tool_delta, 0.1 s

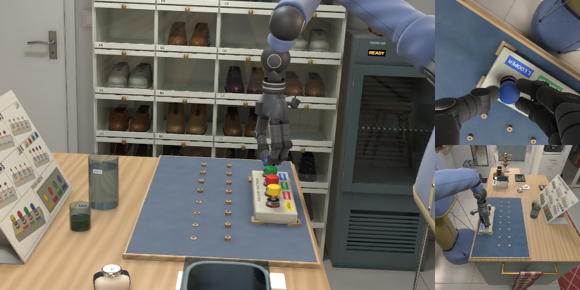R 162 512 1623, 1 100 0, 45 0 -89, 21, tips 0 -22 176, 15 21 177, -15 22 178. Camera 610, 1 29 96, 100 -4 0

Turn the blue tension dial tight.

R500501499500500547486t500519492i500488496m500483494
